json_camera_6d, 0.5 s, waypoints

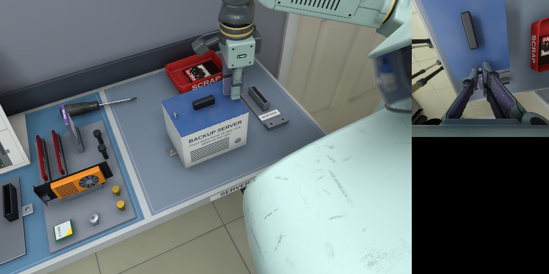R 63 -105 710, 4 64 77, -20 -75 63, 8. Camera 611, -4 -64 -77
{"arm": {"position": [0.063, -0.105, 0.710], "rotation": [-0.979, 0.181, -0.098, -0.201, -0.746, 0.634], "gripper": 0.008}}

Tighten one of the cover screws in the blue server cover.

{"arm": {"position": [0.063, -0.105, 0.710], "rotation": [-0.988, 0.141, -0.064, -0.149, -0.755, 0.638], "gripper": 0.000}}
